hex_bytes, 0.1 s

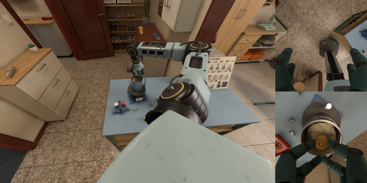R 7 463 548, 11 99 13, -75 0 66, 19, tips 19 -17 131, 19 18 131, -19 6 127, -19 -5 127. L -424 135 -17, 0 100 0, 55 0 84, 112, tips 19 66 131, 19 -66 131, -19 -66 131, -19 66 131. Base. Head -57 50. Camera 696, 0 77 64, 100 0 0

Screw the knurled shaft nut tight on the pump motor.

8067CA8008807F9AB8F528008008008008008008008008008008008007FC7FD7FF800800800000800800800800800800800800800800800800800800800800800
